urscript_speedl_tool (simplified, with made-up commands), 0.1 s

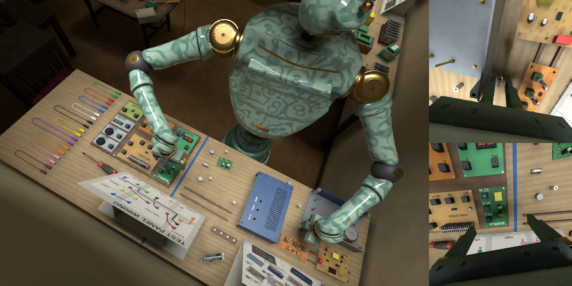R -97 904 350, 1 100 0, 94 -1 -33, 110. L 487 1000 97, 4 100 7, -46 8 -88, 21. Base. Camera 1034, 9 89 44, 100 -10 0

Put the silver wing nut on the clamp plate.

right: speedl(in_tool([0.000, 0.000, 0.000, 0.00, 0.00, 0.00]), a=5)
right: rq_move(0)
left: speedl(in_tool([0.000, 0.004, 0.022, 0.00, 0.01, 0.09]), a=5)
left: rq_move(206)
set_base([0.000, 0.000, 0.00])
